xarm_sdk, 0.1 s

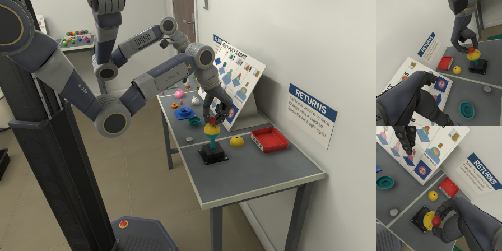R 418 140 155, -25 -18 -95, 78 55 -31, 19, tips 15 29 124, 23 65 125, 6 62 125, -9 40 58, -21 40 53. L 335 343 207, 0 0 -100, -98 21 0, 96, tips 15 12 123, 21 -106 124, 4 -106 125, -13 -107 122, -28 -104 102. Base. Camera 525 -624 613, -21 82 -53, 98 20 -7
right.set_servo_cartesian([417.9, 139.8, 155.5, -161.9, 0.2, 125.3])
right.set_gripper_position(172)
right.move_thumb(15.5, 29.2, 124.0)
right.move_index(23.5, 65.0, 125.2)
right.move_middle(6.0, 62.2, 125.0)
right.move_ring(-9.5, 40.3, 58.0)
right.move_little(-21.2, 39.9, 52.6)
left.set_servo_cartesian([334.6, 343.1, 206.8, -179.8, -0.1, -102.0])
left.set_gripper_position(850)
left.move_thumb(15.0, 12.0, 123.1)
left.move_index(21.1, -105.7, 124.2)
left.move_middle(4.0, -106.2, 125.3)
left.move_ring(-12.6, -106.9, 121.5)
left.move_little(-28.2, -104.4, 102.2)
base.move(0.0, 0.0, 0.0)

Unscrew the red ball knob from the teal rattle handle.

right.set_servo_cartesian([417.5, 139.8, 155.8, -161.7, 0.0, 153.9])
right.set_gripper_position(40)
right.move_thumb(15.5, 43.7, 120.0)
right.move_index(22.2, 56.9, 123.1)
right.move_middle(5.9, 55.3, 122.3)
right.move_ring(-10.0, 41.1, 56.8)
right.move_little(-20.9, 40.3, 51.9)
left.set_servo_cartesian([334.5, 343.0, 206.8, -179.8, -0.1, -102.0])
